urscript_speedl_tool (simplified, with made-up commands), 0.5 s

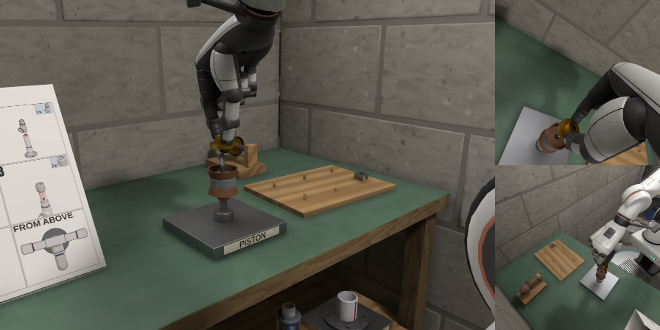R -44 153 722, 0 100 0, -47 0 88, 6, tips 22 48 176, 22 86 178, 10 64 89, -14 60 80, -31 60 72. Base. Camera 1095, 0 28 96, 100 1 0

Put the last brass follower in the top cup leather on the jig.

speedl(in_tool([-0.001, 0.001, 0.007, -0.04, 0.00, 0.01]), a=5)
rq_move(255)
set_thumb([0.000, 0.000, 0.000])
set_index([0.000, 0.000, 0.000])
set_middle([0.000, 0.000, 0.000])
set_ring([0.000, 0.000, 0.000])
set_little([0.000, 0.000, 0.000])
set_base([0.000, 0.000, 0.000])
